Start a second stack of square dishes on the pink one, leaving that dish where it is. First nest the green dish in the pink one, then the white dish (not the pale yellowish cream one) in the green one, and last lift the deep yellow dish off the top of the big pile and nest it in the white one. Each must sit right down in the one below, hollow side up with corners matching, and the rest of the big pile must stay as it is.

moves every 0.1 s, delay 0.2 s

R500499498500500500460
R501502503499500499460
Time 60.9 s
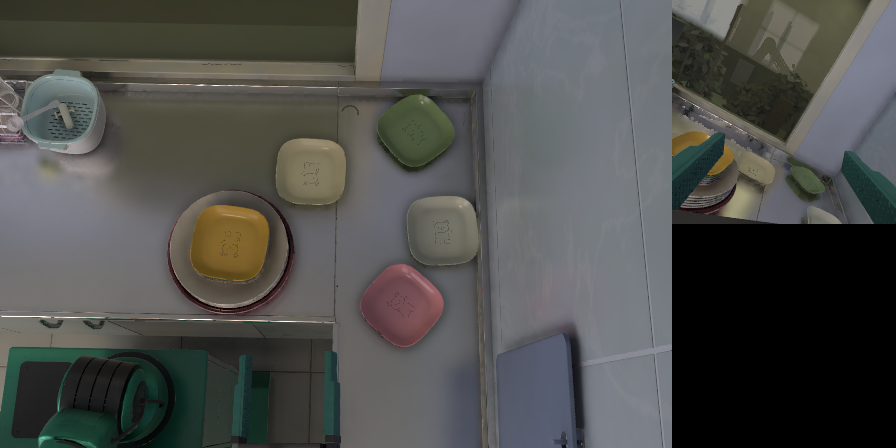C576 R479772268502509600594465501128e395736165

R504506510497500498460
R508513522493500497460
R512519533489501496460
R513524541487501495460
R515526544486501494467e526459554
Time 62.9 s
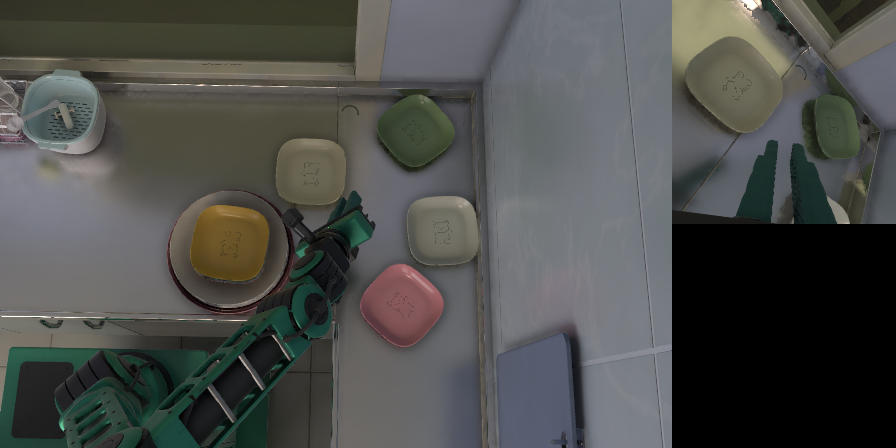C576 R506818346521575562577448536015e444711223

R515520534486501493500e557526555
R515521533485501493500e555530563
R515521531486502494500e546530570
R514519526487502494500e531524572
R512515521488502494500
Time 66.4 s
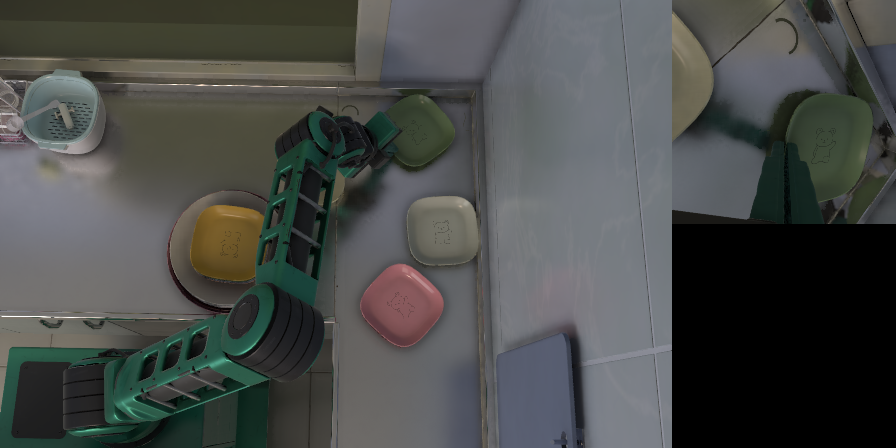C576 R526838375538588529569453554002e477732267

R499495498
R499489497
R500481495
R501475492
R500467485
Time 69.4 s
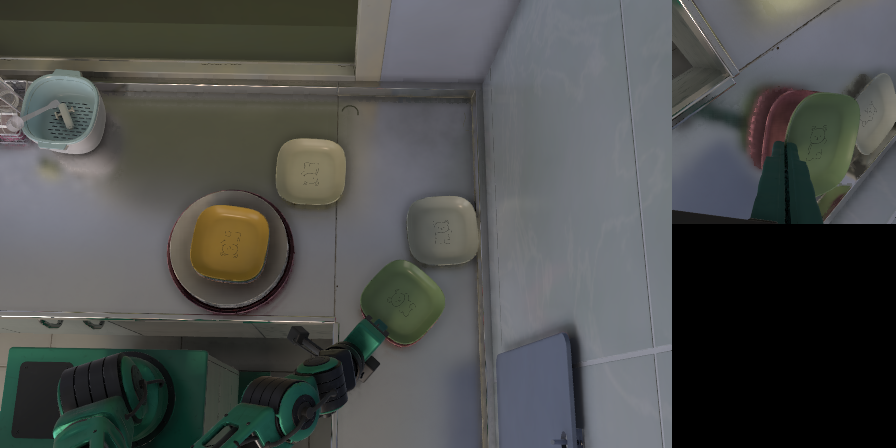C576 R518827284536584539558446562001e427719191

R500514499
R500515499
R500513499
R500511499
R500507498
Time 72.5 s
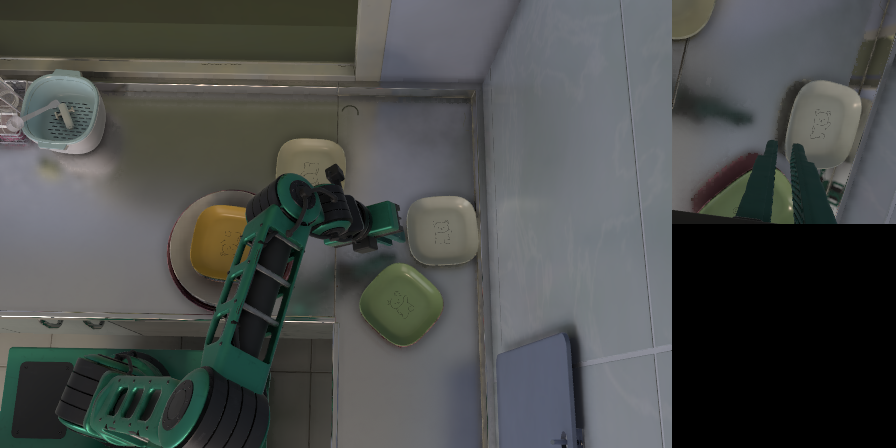C576 R527826329545589504589454508015e465720246

hold
hold
hold
R501500499
R503503499
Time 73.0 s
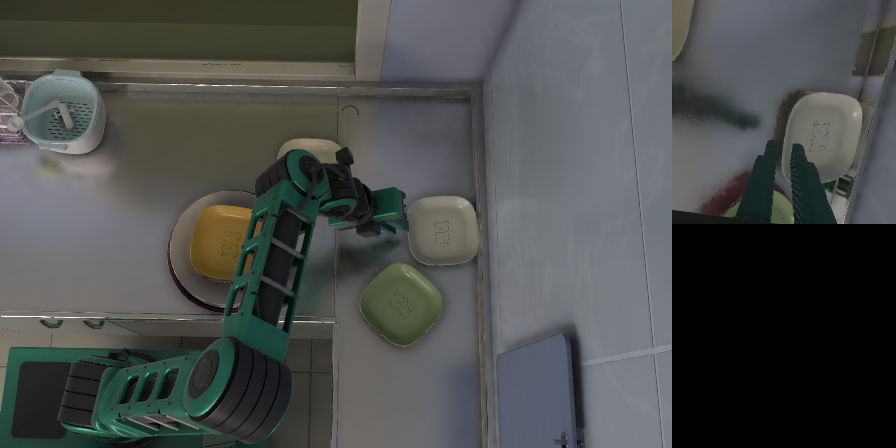C576 R528828331545589502589455504015e467722248

R505508499
R507513499
R509516499
R509516500
R507513500
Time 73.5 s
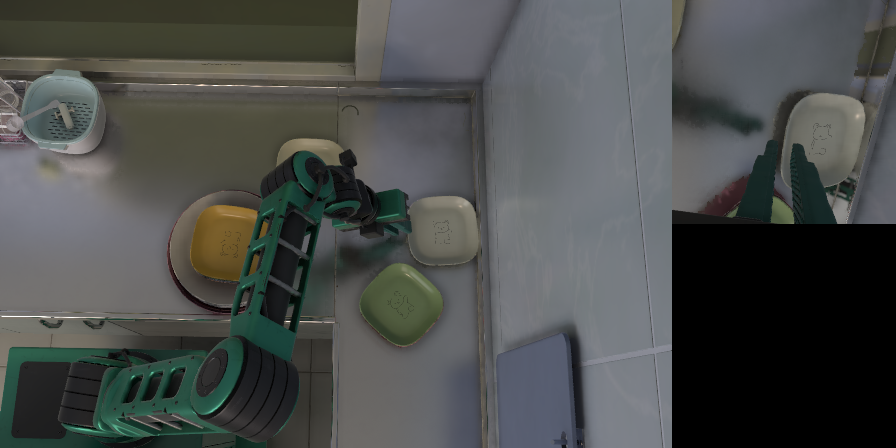C576 R531833331545589502589455505015e471725249

R505508499
R503505498
hold
hold
R500498499500499500485
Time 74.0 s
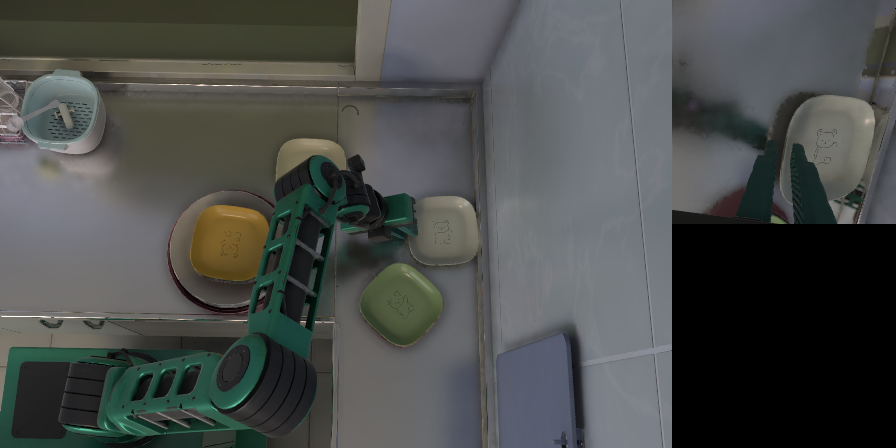C576 R534838332545589502589455505015e475728250

hold
hold
hold
R500500499
hold
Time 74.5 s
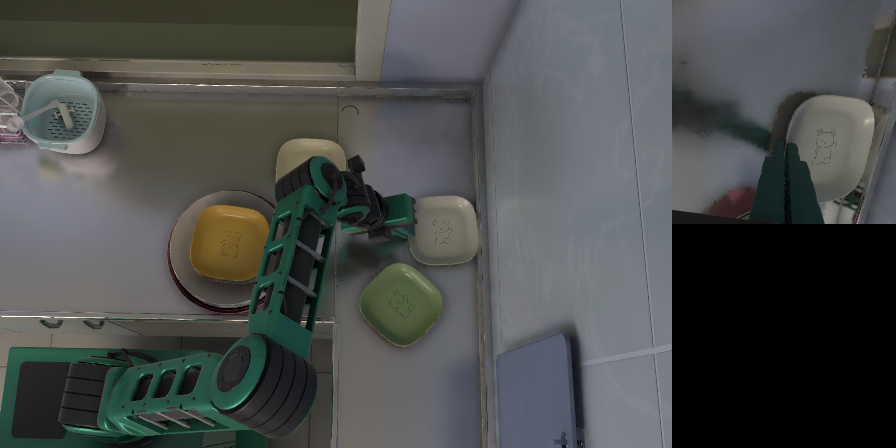C576 R534838332546589502589454505002e474728250

hold
R499495499
R498489498
R497481498500499500500
R495474495501497500500
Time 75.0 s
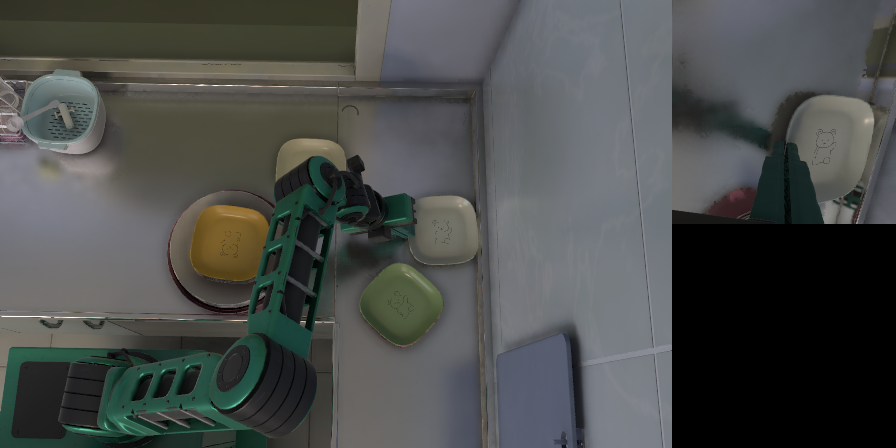C576 R533837332546589503589454505001e473727250

R492468487501492499500
R489467478501487499500e472480475
R489475472501485499500e467480471
R489484467501485499500e470485469
R490491467501485498500e478493466
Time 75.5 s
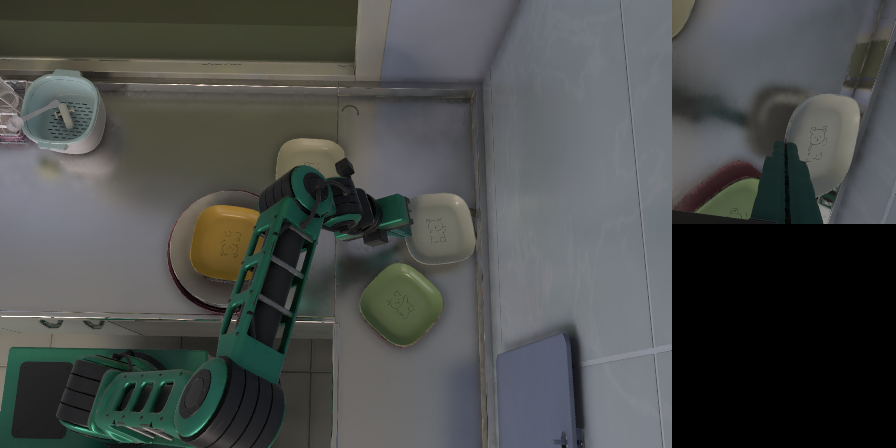C576 R529823326546588510586453518001e458716236

R491494464502484498500e490504458
R492498464502484499500e500515452
R491499461501483499500e498517450
R490500460501482498500e491517452
R490501457501482498500e486518452
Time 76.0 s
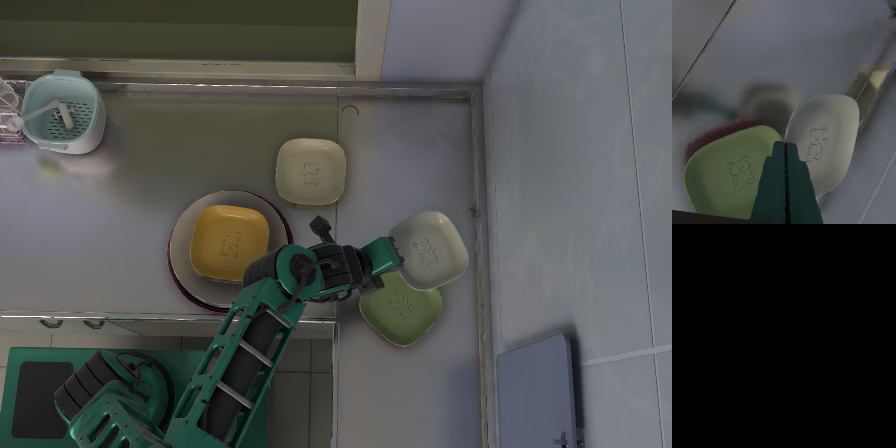C576 R524820308544586525576449540001e447718207

R490503457501483498500
R490507461501486499500
R492510469501490499500
R495511481501495500500
R497511490
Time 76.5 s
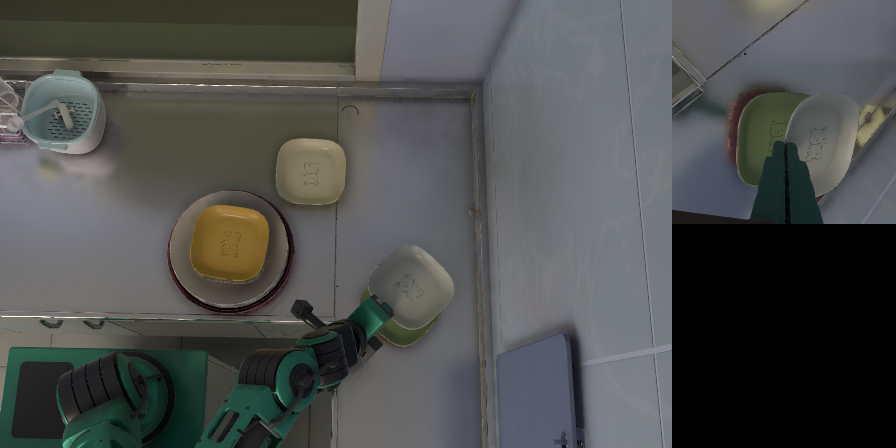C576 R519822288538584538559446560001e435729181

R499506496
hold
hold
hold
R499504499
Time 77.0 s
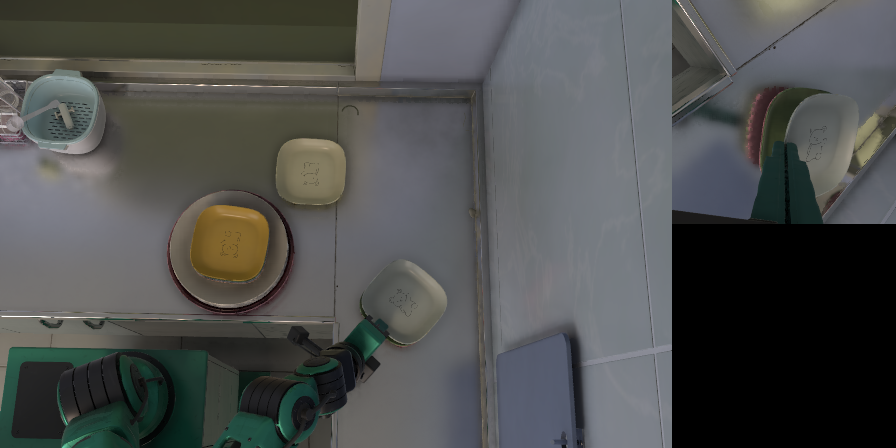C576 R518825284537584540558446561001e435731178

R499510499
R499514499
R499515499
R499514499
R500511499
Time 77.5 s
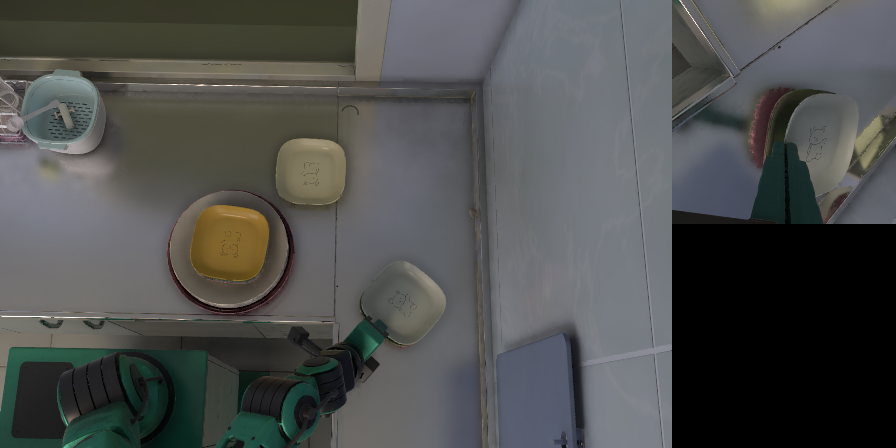C576 R518830284537584540558446561001e437733178

R500507499
R500504498500500500514
R500502498
hold
hold
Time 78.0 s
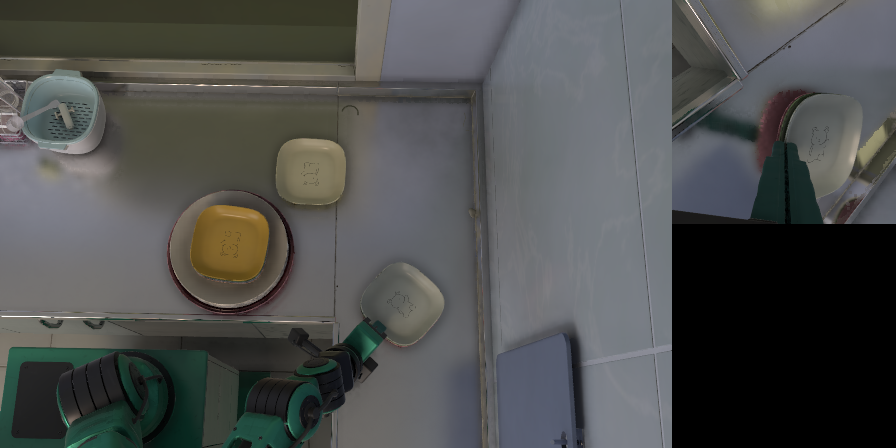C576 R518835284537584540557445561003e439734178

hold
hold
R497491497
R493481495499499500500e495490509
R484471495496494499500e485483511
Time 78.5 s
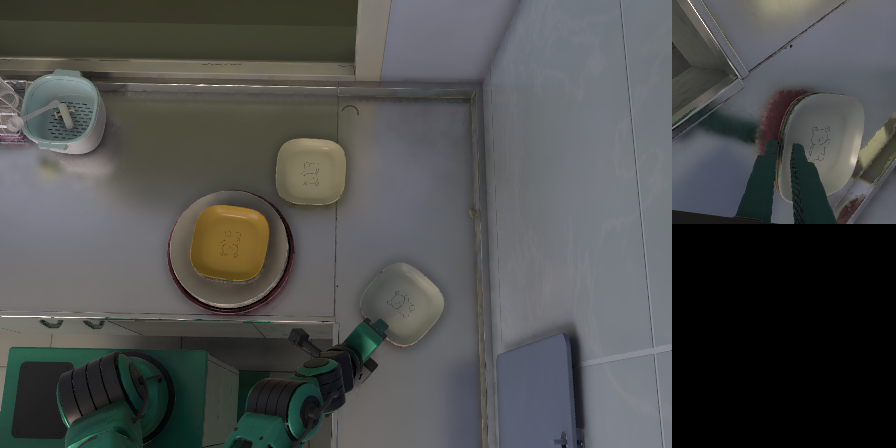C576 R517835284537584540558446561015e438734178

R475467499493489498500e480478515
R468471506492485497500
R467480511491483497500
R469487513490483497500
R470490513491484497500
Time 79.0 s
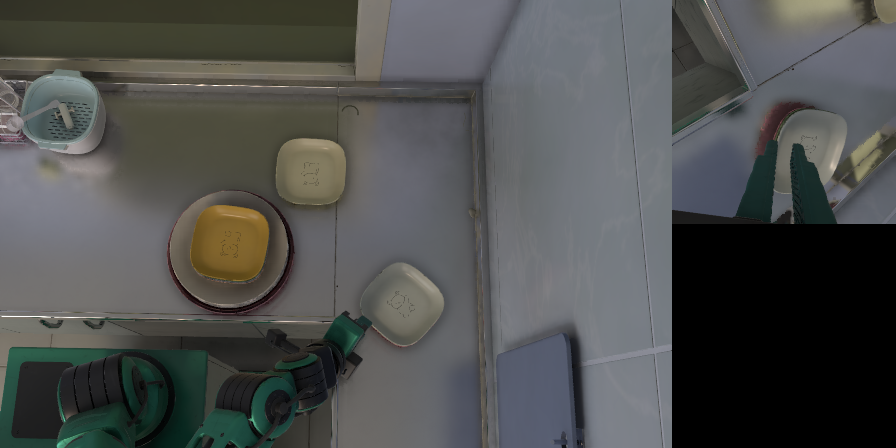C576 R506820285534587537544451575015e425726181

R471492513491484498500
R473492512491483498500e505483526
R474492512490482497500e505483527
R475493510490483497500e504483528
R476494511491484497500
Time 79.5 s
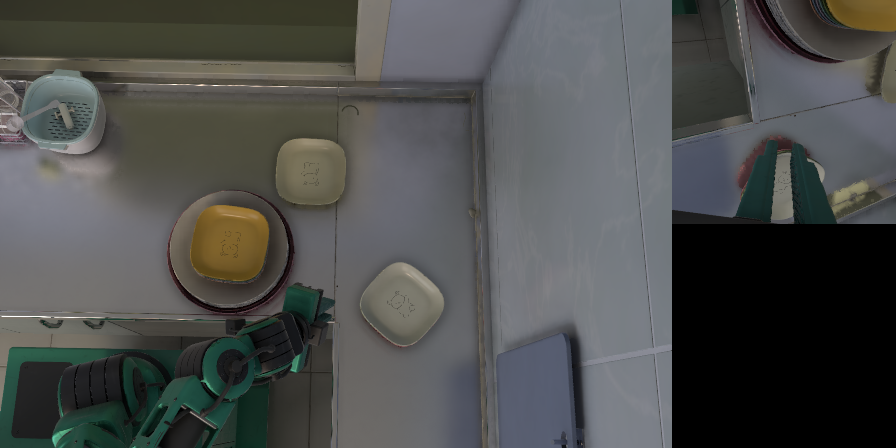C576 R491815292529591531515464592015e421719188

R477494510491484497500
R477494510490483497500
R477494509490483498500
R477494510491483498500
R479494509491484497500
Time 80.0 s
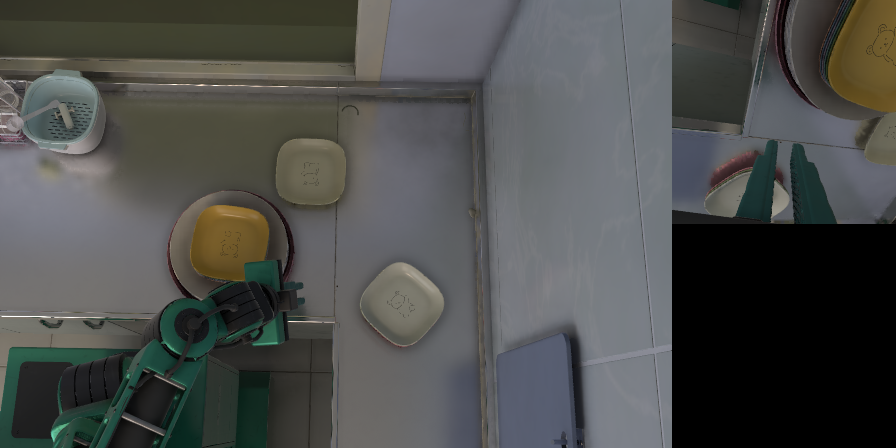C576 R478813299526594522484482597015e419714196

R478495509491484497500
R478495509491484497500e501484535
R478495509490484497500e500484537
R478495510490483497500
R478495509491483498500
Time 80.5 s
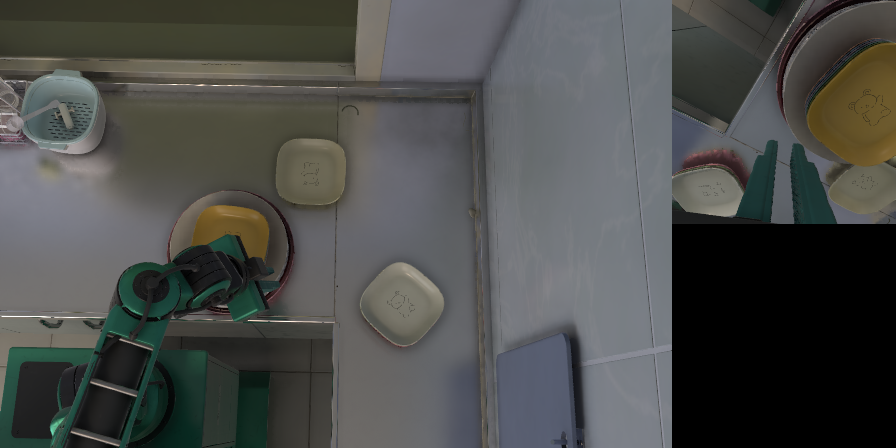C576 R466810304527595514454500589015e418709204

R477495510490483498500
R478495510490484497500
R477495511490484497500
R477495510491484497500
R475496511491483497500
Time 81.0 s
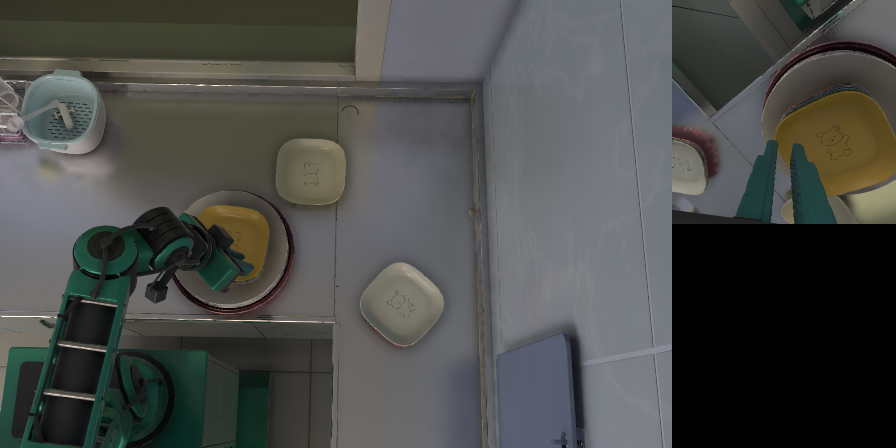C576 R455808310529595504430518569015e415705215

R474496512491483497500
R473495513490483497500
R472494514490484497500
R469495515491484497500
R469498516492485497500
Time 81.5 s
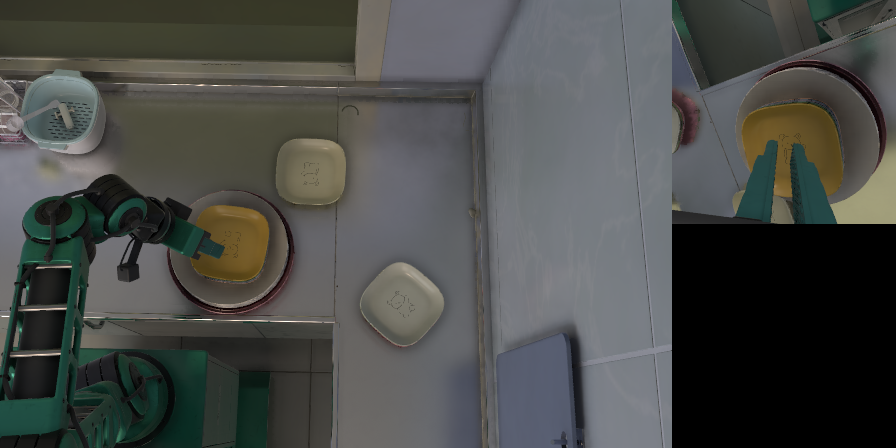C576 R441806318535594498415533540015e411701228

R472501515493487498500
R480506511494491499500
R490508505496495499500
R496506501498497500500
hold
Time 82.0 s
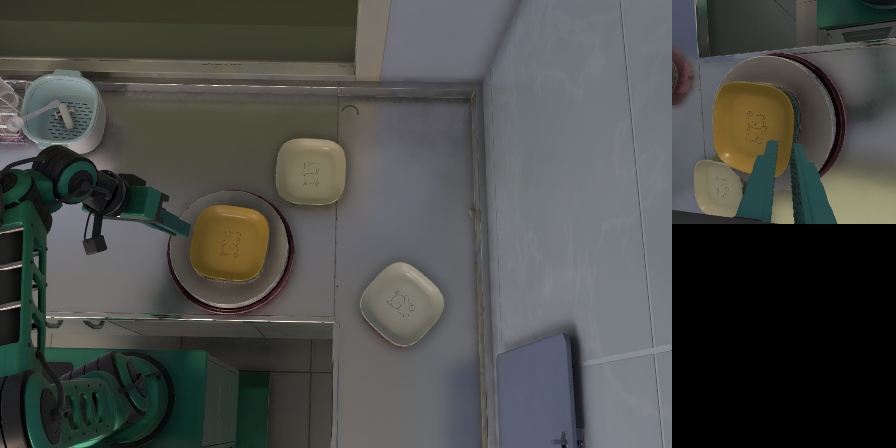C576 R428807325540591494410540516015e405699240

hold
hold
R502503498
R504509498
R506515497
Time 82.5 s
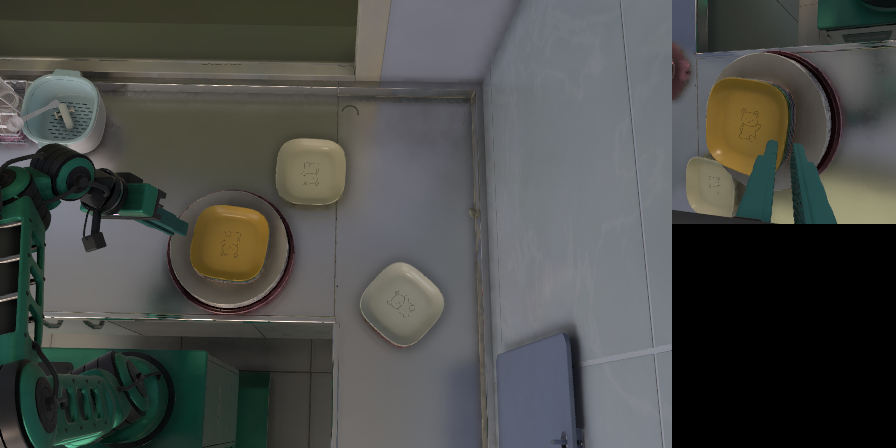C576 R428808326540591493410540514015e405699241

R507519496501499500500
R508517497
R507514498
R504509498
R502505498
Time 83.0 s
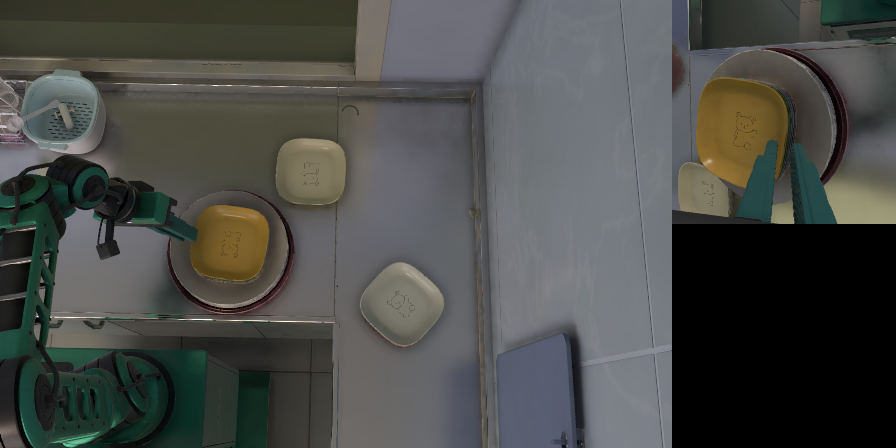C576 R431817325540591494410541513015e404698243

R501502498
hold
hold
hold
R500499499500500500485
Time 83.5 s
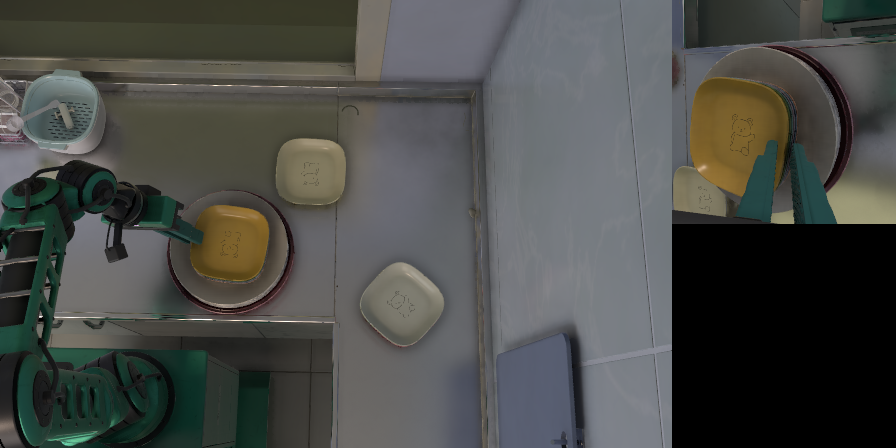C576 R432820324540591494409540513015e404698243

hold
hold
hold
R499498499
hold
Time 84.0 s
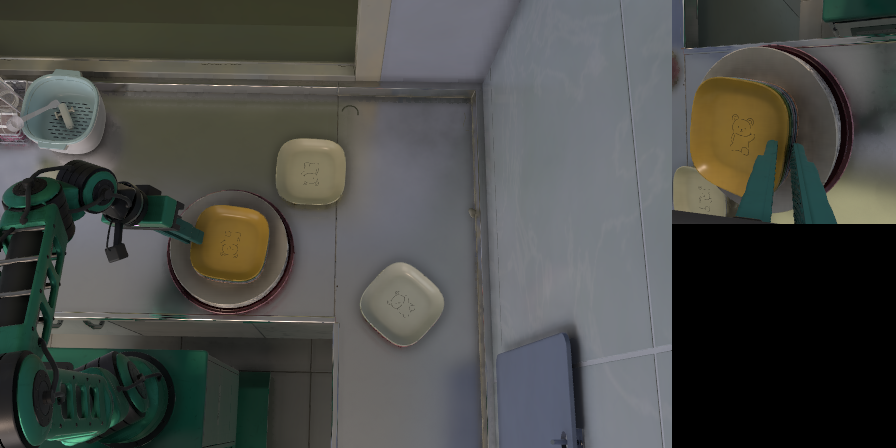C576 R432820325540591494409540513006e404698244

hold
hold
hold
R500495498
R500488498
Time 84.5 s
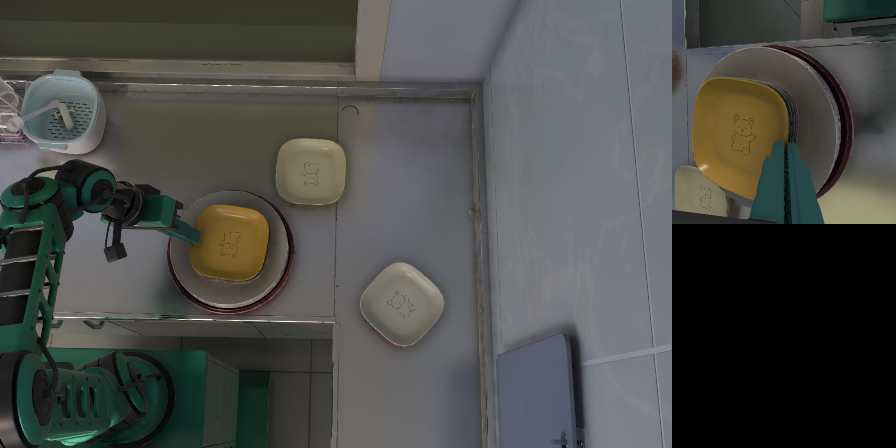C576 R432819325541591494410541513002e404698244

R499479498500499501500
R501472497500498500500
R512468491500494499500e506501493
R524470486500491498500
R536482480501488498500
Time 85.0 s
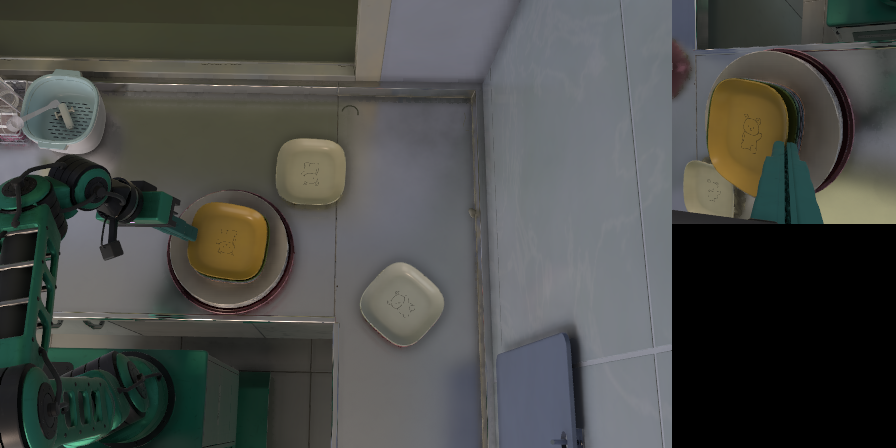C576 R433810324541591496409541511001e408699236

R545495476501486497500
R548504474501485497500
R547508475501484497500e509508477
R548509473501483497500e510510476
R546508475501483496500e508510477
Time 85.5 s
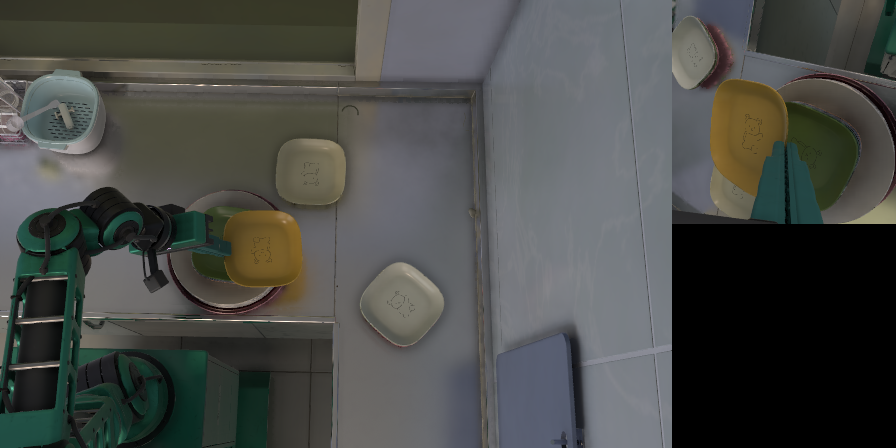C576 R455806313543590507411544489001e416706213

R547508475501483496500e508511478
R547509475501483496500e510512480
R548509476501483497500e512513481
R548508476502484497500e515514483
R548508478502485497500e518514487
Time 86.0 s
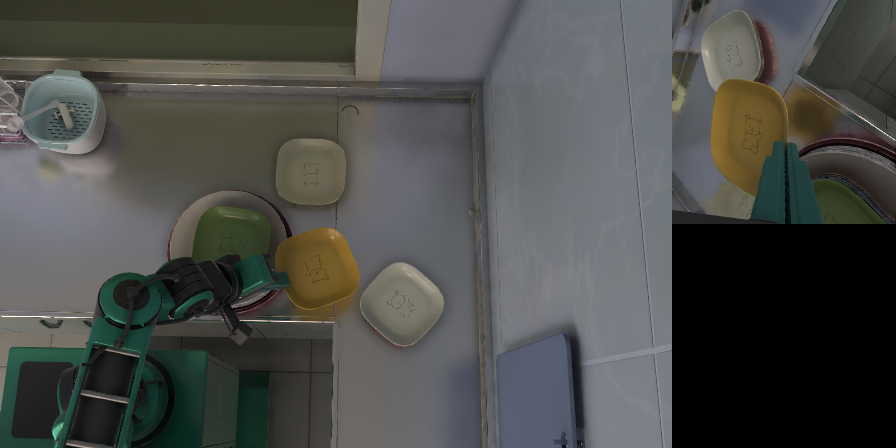C576 R479811300543587523421549462001e421717192

R549508477501486497500e523514489
R548509479501487497500e527514493
R547511480501488497500e529514495
R541514483501491497500e530513499
R534516486501493498500e530511502
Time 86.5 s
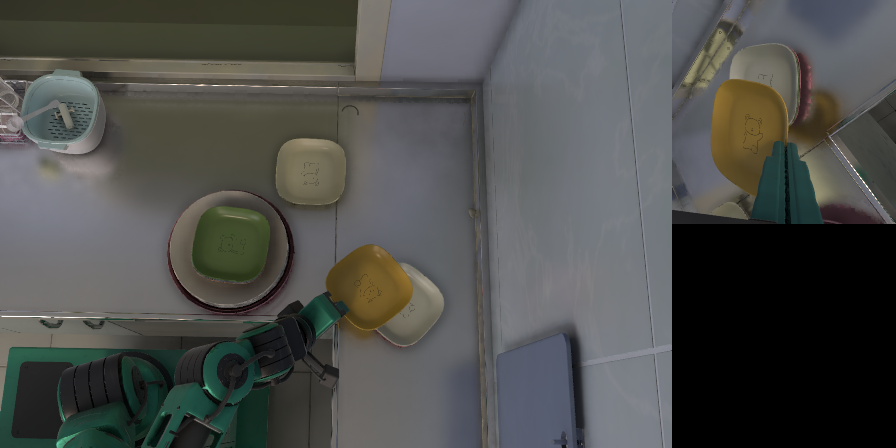C576 R505816289538585536436552444001e429729179

R520514492e525506506
R510512496500499499500
R503507499
hold
hold
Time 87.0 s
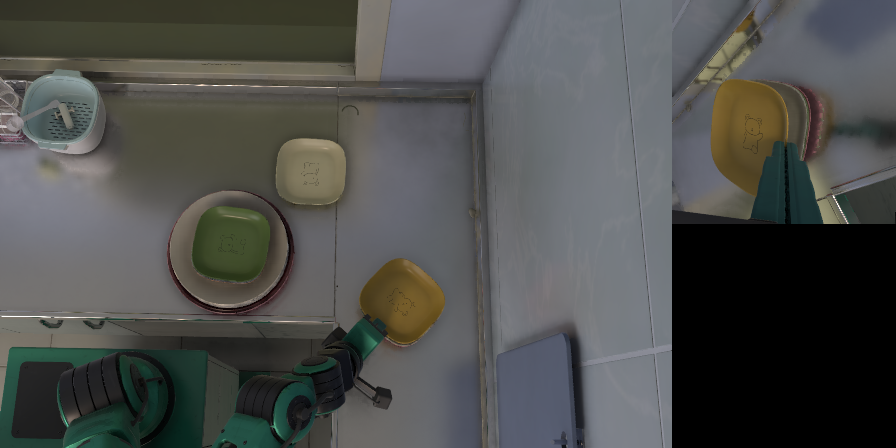C576 R517824284537584539442554439001e436734176

hold
R501504498
R501509498
R501514498
R500515498e515496513
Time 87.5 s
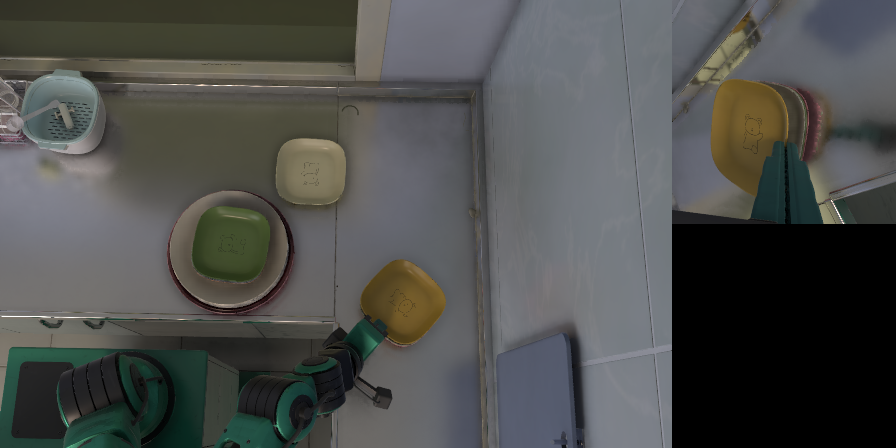C576 R517826284537584539442554439001e437735176

R500514499e512491516
R500511499e510490517
R500507498e511494514
R499504498500499500514e512497511
hold
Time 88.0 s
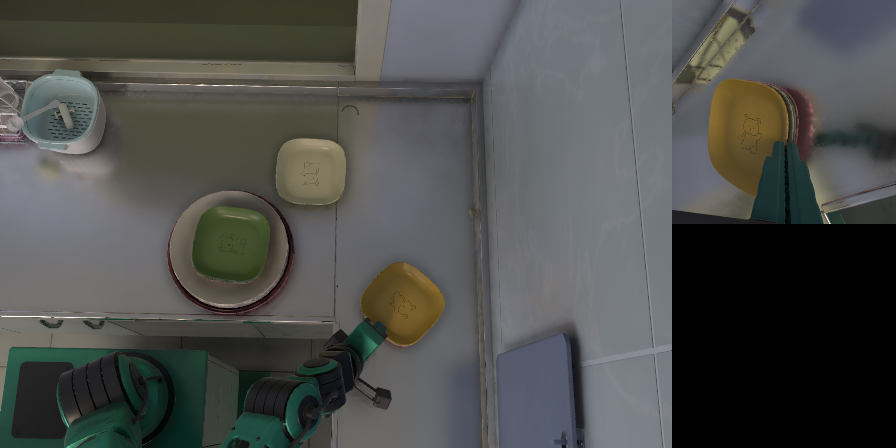C576 R518833284537584540442554439001e438734178

hold
hold
R500500499
hold
hold
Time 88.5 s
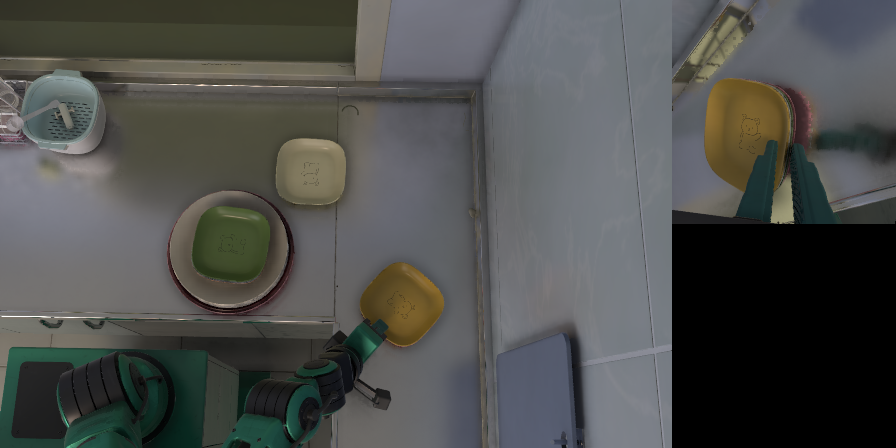C576 R517834284537584540443554438015e439734178

hold
R498494496
R495486492500500500540
R491474489499501501540
R489464488498501503540
R490457488496500504534e481477519
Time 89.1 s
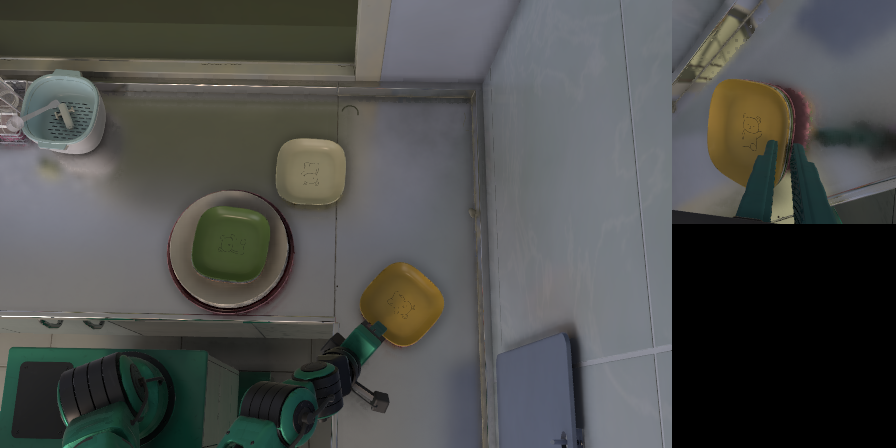C576 R515828281537584539442554438036e432731177

R493454490495500505500e487476524
R495459494495500505500e493477527
R497465495496500504500e497480526
R498476497497500503500
R499485497
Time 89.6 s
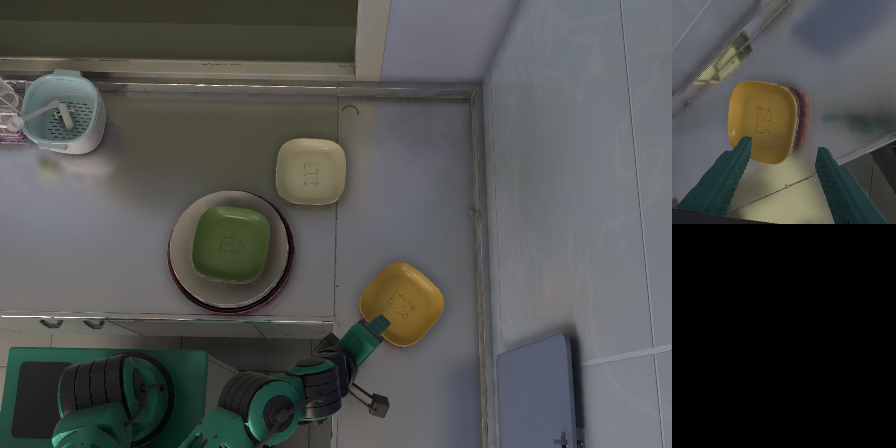C576 R512807277531590532438544435070e421722184

hold
R500497499
hold
hold
hold
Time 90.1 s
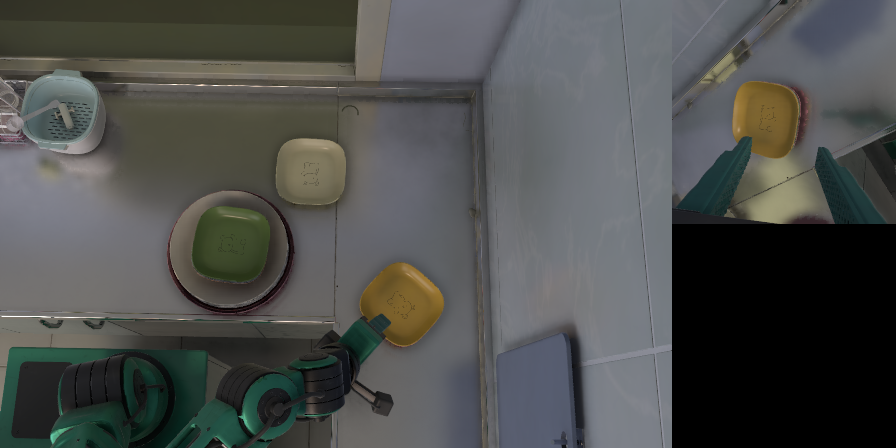C576 R511803277529591531438542434070e419720186

hold
hold
hold
hold
hold
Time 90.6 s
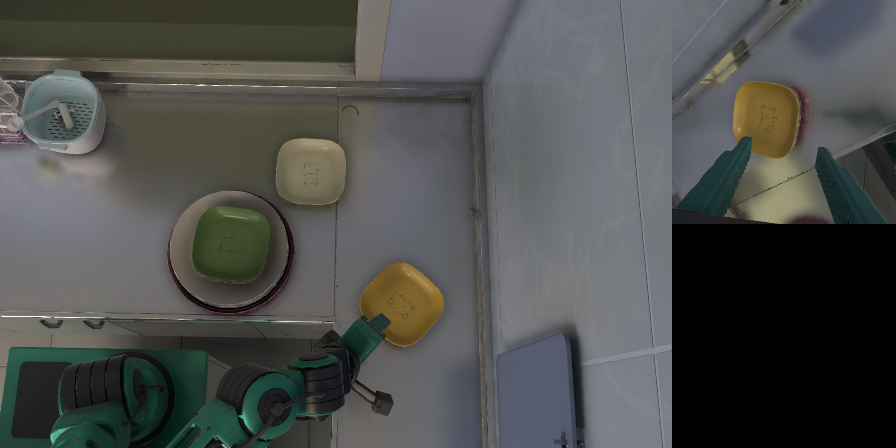C576 R511803277529591531438542434070e419720186

hold
hold
hold
hold
hold
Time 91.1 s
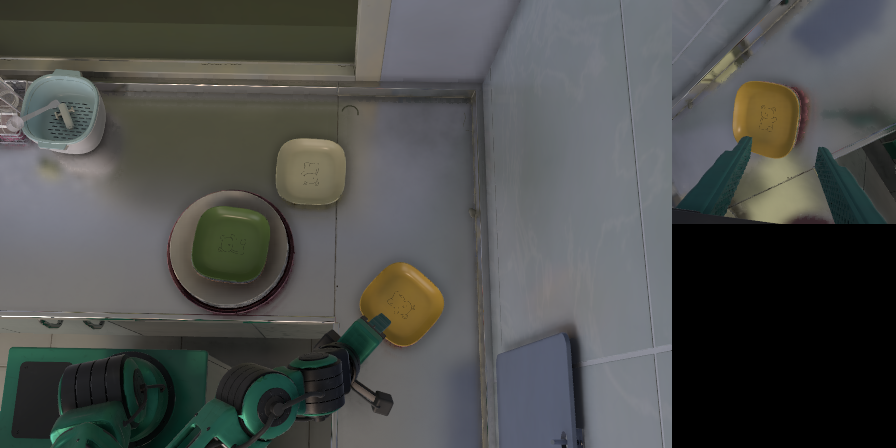C576 R511803277529591531438542434070e419720186

done
